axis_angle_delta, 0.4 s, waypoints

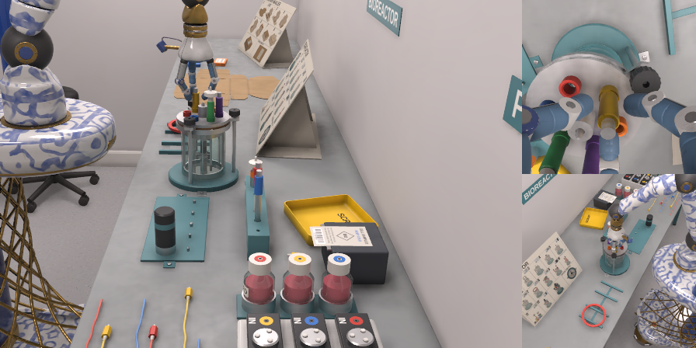R 413 171 221, 0 -1 -100, 61 79 -1, 30, tips 0 -23 146, 20 11 146, -20 12 146. Base. Camera 702 -1297 668, -7 91 -41, 100 9 3

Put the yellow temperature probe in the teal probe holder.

position: 0.1 0.0 0.0; rotation: 0.66 -0.72 0.23 0.1; gripper: 2.1; thumb: 0.0 0.5 0.0; index: -0.4 -0.2 0.0; middle: 0.4 -0.2 0.0
base: 0.0 0.0 0.0
